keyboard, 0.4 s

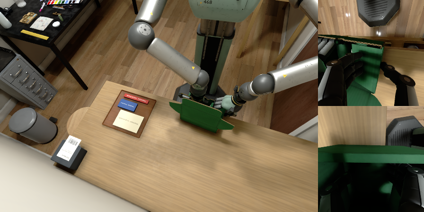R 112 934 465, 0 100 1, 35 -1 94, 77, tips 0 -49 145, 23 47 146, 0 46 146, -23 45 146. L 237 877 426, -27 96 11, 86 29 -42, 41, tips 0 31 145, 23 -29 146, 0 -28 146, -23 -27 146. Base. Camera 1774, -8 88 47, 100 9 0

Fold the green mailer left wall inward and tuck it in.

R> x1 L> d1 f3 k2 l5 x2 thumb 0 4 1 index 0 0 1 middle 0 -1 1 ring 0 -1 1
